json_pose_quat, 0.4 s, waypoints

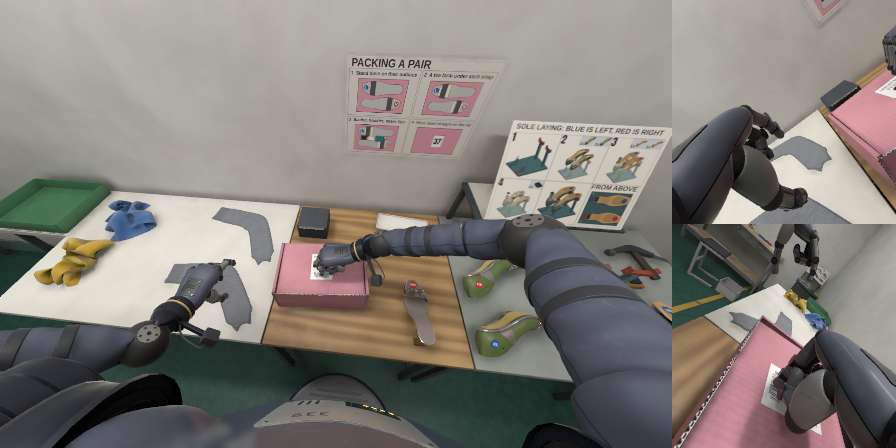R 452 82 123, -4 37 -93, -10 92 37, 0, tips 21 44 80, 18 48 125, 6 44 75, -10 40 66, -22 38 60. L 364 321 212, 47 -3 -88, -88 6 -47, 47, tips 15 -4 124, 15 -89 125, 6 -43 74, -10 -40 66, -21 -40 59. Base. Head 6 50. Camera 125 7 768, 64 6 -77, 10 -100 0
{"right": {"position": [0.452, 0.082, 0.123], "rotation": [0.009, 0.054, -0.980, -0.191], "gripper": 0.000, "thumb": [0.021, 0.044, 0.080], "index": [0.018, 0.048, 0.125], "middle": [0.006, 0.044, 0.075], "ring": [-0.010, 0.040, 0.066], "little": [-0.022, 0.038, 0.060]}, "left": {"position": [0.364, 0.321, 0.212], "rotation": [0.166, -0.662, 0.709, -0.178], "gripper": 0.047, "thumb": [0.015, -0.004, 0.124], "index": [0.015, -0.089, 0.125], "middle": [0.006, -0.043, 0.074], "ring": [-0.010, -0.040, 0.066], "little": [-0.021, -0.040, 0.059]}, "base": [0.000, 0.000, 0.000], "head": [0.099, 0.879]}

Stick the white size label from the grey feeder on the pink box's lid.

{"right": {"position": [0.453, 0.083, 0.134], "rotation": [0.009, 0.054, -0.980, -0.190], "thumb": [0.021, 0.045, 0.080], "little": [-0.022, 0.038, 0.059]}, "left": {"position": [0.364, 0.321, 0.211], "rotation": [0.167, -0.663, 0.708, -0.176], "thumb": [0.015, -0.005, 0.124], "index": [0.015, -0.090, 0.125], "middle": [0.006, -0.044, 0.074], "little": [-0.021, -0.039, 0.059]}, "head": [0.097, 0.879]}
